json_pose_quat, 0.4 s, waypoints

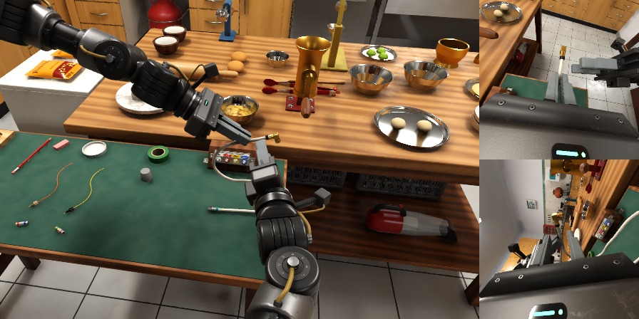R 564 132 237, 53 85 5, 31 -14 -94, 30. L 561 193 240, 61 -59 -53, -70 -72 -1, 6. Camera 193 -265 683, 47 60 -65, 80 -60 2
{"right": {"position": [0.564, 0.132, 0.237], "rotation": [0.651, -0.687, 0.075, -0.314], "gripper": 0.030}, "left": {"position": [0.561, 0.193, 0.240], "rotation": [0.178, 0.809, -0.332, 0.451], "gripper": 0.006}}

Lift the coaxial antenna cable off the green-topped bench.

{"right": {"position": [0.584, 0.166, 0.240], "rotation": [0.653, -0.684, 0.079, -0.315], "gripper": 0.026}, "left": {"gripper": 0.000}}
